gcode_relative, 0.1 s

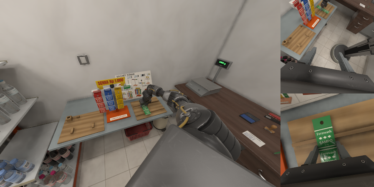R 549 -622 25, 30 -17 -94, -49 -87 0, 56. L 532 141 450, -12 -61 -78, -98 19 0, 70. Base. Head -49 38. Camera 107 -65 735, 52 -59 -61, -75 -66 0

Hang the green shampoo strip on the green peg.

T1 G91 G1 X0.0 Y0.0 Z0.0 A0.0 B0.0 C0.0 S51.9
